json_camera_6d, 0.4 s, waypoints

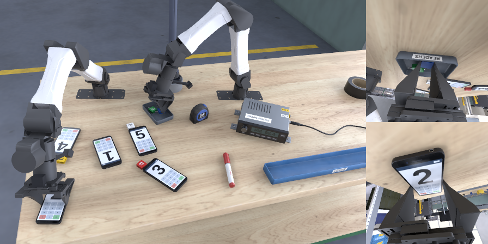R -369 225 848, -3 97 23, 100 2 4, 67. L -82 -53 1180, -39 79 48, 44 62 -65, 25. Camera 765, 6 -75 -66
{"right": {"position": [-0.369, 0.225, 0.848], "rotation": [-0.040, -0.228, 0.973, 0.999, 0.018, 0.045], "gripper": 0.067}, "left": {"position": [-0.082, -0.053, 1.180], "rotation": [0.811, 0.046, 0.583, 0.436, 0.618, -0.655], "gripper": 0.025}}

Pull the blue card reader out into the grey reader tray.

{"right": {"position": [-0.368, 0.225, 0.848], "rotation": [-0.040, -0.226, 0.973, 0.999, 0.015, 0.044], "gripper": 0.075}, "left": {"position": [-0.082, -0.053, 1.180], "rotation": [0.811, 0.046, 0.583, 0.436, 0.618, -0.655], "gripper": 0.040}}
